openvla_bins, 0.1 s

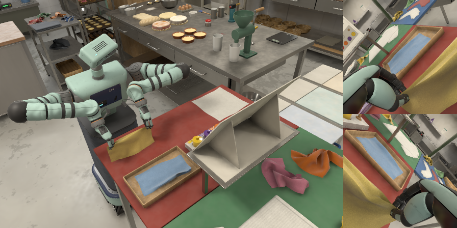R -297 155 1249, 7 78 62, 58 47 -66, 1, tips 13 33 103, 18 45 104, 3 48 104. L -127 66 1341, 7 78 62, -58 -47 66, 0, tips 13 -34 103, 18 -47 104, 3 -48 104. Base. Camera 1828, -7 -78 -62

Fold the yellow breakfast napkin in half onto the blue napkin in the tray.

130 123 124 128 128 128 0 128 128 128 128 128 128 128 128 128 130 123 124 128 128 128 0 128 128 128 128 128 128 128 128 128 128 128 128
